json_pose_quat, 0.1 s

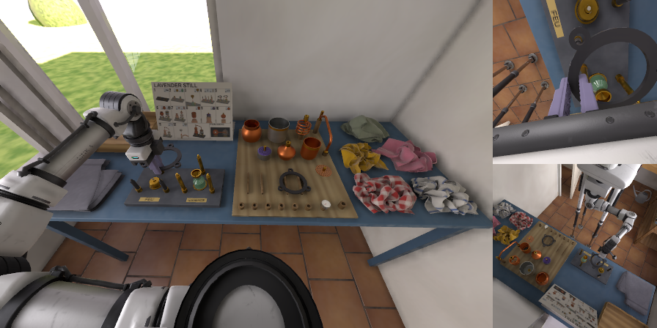R 612 309 184, -1 -1 -100, 100 0 -1, 14. Base. Camera 250 2 608, 68 2 -74, 3 -100 0
{"arm": {"position": [0.612, 0.309, 0.184], "rotation": [0.000, -0.706, -0.709, 0.005], "gripper": 0.014}, "base": [0.000, 0.000, 0.000]}

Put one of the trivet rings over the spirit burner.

{"arm": {"position": [0.609, 0.364, 0.169], "rotation": [0.000, -0.705, -0.709, 0.001], "gripper": 0.000}}
